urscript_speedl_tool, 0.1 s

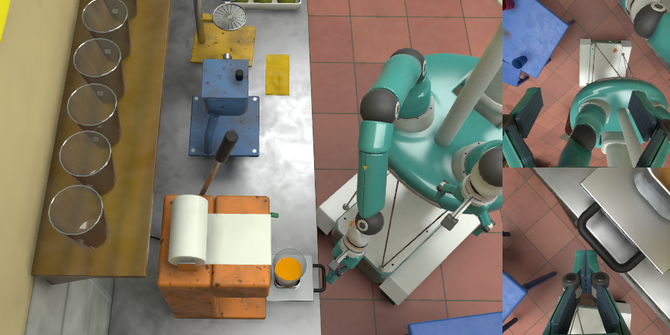R 231 1589 436, -32 86 -39, -76 0 65, 0. L 455 1182 464, 0 100 0, -67 0 74, 96. Camera 1621, 0 90 44, 100 0 0

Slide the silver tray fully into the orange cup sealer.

speedl(in_tool([0.038, 0.048, 0.016, 0.00, 0.00, 0.00]), a=5) # right
rq_move(255) # right
speedl(in_tool([0.000, 0.000, 0.000, 0.00, 0.00, 0.00]), a=5) # left
rq_move(0) # left
